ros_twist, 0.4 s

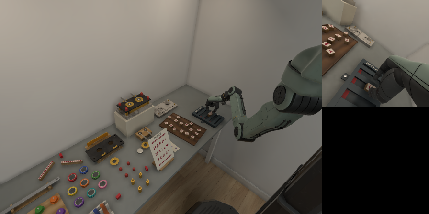R 567 -345 74, 0 0 -100, 100 7 0, 14, tips 19 33 148, 20 80 150, 8 52 85, -13 48 78. Base. Camera 3 678 931, 59 -52 -62, -62 -78 5

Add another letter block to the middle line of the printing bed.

twist: {linear: {x: 0.056, y: 0.114, z: 0.107}, angular: {x: 0.02, y: 0.14, z: -0.67}}
gripper: {position: 0.015}
thumb: {thumb_x: 0.000, thumb_y: -0.002, thumb_z: 0.002}
index: {index_x: 0.000, index_y: 0.000, index_z: 0.000}
middle: {middle_x: 0.000, middle_y: 0.001, middle_z: 0.006}
ring: {ring_x: 0.000, ring_y: 0.000, ring_z: 0.002}
cmd_vel: {linear: {x: 0.000, y: 0.000}, angular: {z: 0.000}}
